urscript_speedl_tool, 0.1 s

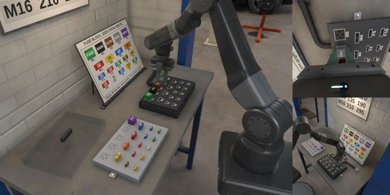R 77 610 1027, 0 100 0, 90 0 -44, 27. Base. Camera 653, 0 58 82, 100 1 0

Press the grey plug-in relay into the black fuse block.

speedl(in_tool([0.002, 0.009, -0.002, -0.02, -0.02, 0.00]), a=5)
rq_move(163)
set_base([0.000, 0.000, 0.00])
